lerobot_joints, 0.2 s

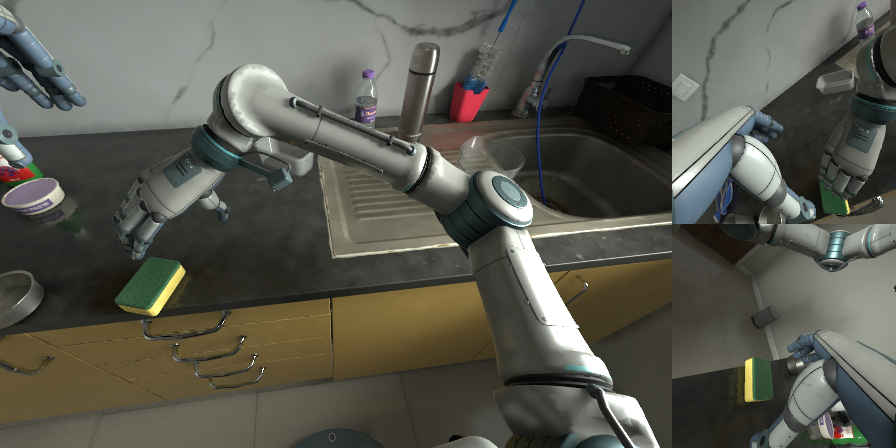R joints 96 20 109 89 -36 -80 -35, 448 147 134, 19 32 -93, -54 82 17, 93, tips 15 -17 118, 21 110 115, 4 112 119, -13 112 115, -28 108 94. L joints 151 54 81 98 -33 -122 86, 446 203 317, 0 0 -100, -100 0 0, 93, tips 15 10 122, 21 -103 119, 4 -105 123, -13 -106 119, -28 -102 98. Torso joints 637. Camera 128 -18 443, 67 -15 -73, -23 -97 0
{"right_j1.pos": 95.9, "right_j2.pos": 19.8, "right_j3.pos": 108.7, "right_j4.pos": 88.6, "right_j5.pos": -35.5, "right_j6.pos": -79.9, "right_j7.pos": -35.5, "right_grip.pos": 100, "right_thumb_x.pos": 15.1, "right_thumb_y.pos": -16.8, "right_thumb_z.pos": 118.3, "right_index_x.pos": 21.3, "right_index_y.pos": 110.5, "right_index_z.pos": 115.3, "right_middle_x.pos": 3.9, "right_middle_y.pos": 112.1, "right_middle_z.pos": 119.1, "right_ring_x.pos": -12.6, "right_ring_y.pos": 112.5, "right_ring_z.pos": 115.2, "right_little_x.pos": -28.4, "right_little_y.pos": 108.5, "right_little_z.pos": 93.6, "left_j1.pos": 151.1, "left_j2.pos": 54.2, "left_j3.pos": 80.9, "left_j4.pos": 97.6, "left_j5.pos": -32.6, "left_j6.pos": -122.2, "left_j7.pos": 85.6, "left_grip.pos": 100, "left_thumb_x.pos": 15.0, "left_thumb_y.pos": 9.7, "left_thumb_z.pos": 122.0, "left_index_x.pos": 21.3, "left_index_y.pos": -103.4, "left_index_z.pos": 119.1, "left_middle_x.pos": 4.0, "left_middle_y.pos": -104.9, "left_middle_z.pos": 122.9, "left_ring_x.pos": -12.6, "left_ring_y.pos": -105.6, "left_ring_z.pos": 119.4, "left_little_x.pos": -28.3, "left_little_y.pos": -101.5, "left_little_z.pos": 98.4, "t1.pos": 636.7}

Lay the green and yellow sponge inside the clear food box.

{"right_j1.pos": 92.5, "right_j2.pos": 13.7, "right_j3.pos": 110.0, "right_j4.pos": 82.9, "right_j5.pos": -33.8, "right_j6.pos": -85.3, "right_j7.pos": -43.2, "right_grip.pos": 100, "right_thumb_x.pos": 15.0, "right_thumb_y.pos": -17.4, "right_thumb_z.pos": 118.5, "right_index_x.pos": 21.2, "right_index_y.pos": 110.4, "right_index_z.pos": 115.3, "right_middle_x.pos": 3.9, "right_middle_y.pos": 111.7, "right_middle_z.pos": 119.2, "right_ring_x.pos": -12.7, "right_ring_y.pos": 113.1, "right_ring_z.pos": 115.1, "right_little_x.pos": -28.4, "right_little_y.pos": 108.7, "right_little_z.pos": 93.9, "left_j1.pos": 150.9, "left_j2.pos": 54.6, "left_j3.pos": 80.9, "left_j4.pos": 98.2, "left_j5.pos": -32.9, "left_j6.pos": -121.8, "left_j7.pos": 85.6, "left_grip.pos": 100, "left_thumb_x.pos": 15.0, "left_thumb_y.pos": 9.7, "left_thumb_z.pos": 122.0, "left_index_x.pos": 21.3, "left_index_y.pos": -103.4, "left_index_z.pos": 119.1, "left_middle_x.pos": 4.0, "left_middle_y.pos": -104.9, "left_middle_z.pos": 122.9, "left_ring_x.pos": -12.6, "left_ring_y.pos": -105.6, "left_ring_z.pos": 119.4, "left_little_x.pos": -28.3, "left_little_y.pos": -101.5, "left_little_z.pos": 98.4, "t1.pos": 639.7}
